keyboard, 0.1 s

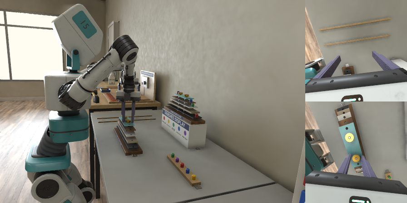R -125 338 1120, 0 100 0, 99 0 -10, 40. L -164 299 1509, 0 100 0, 94 0 33, 128. Base. Camera 477, 1 20 98, 100 -4 0

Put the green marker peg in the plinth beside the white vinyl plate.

R> d1 r7 s1
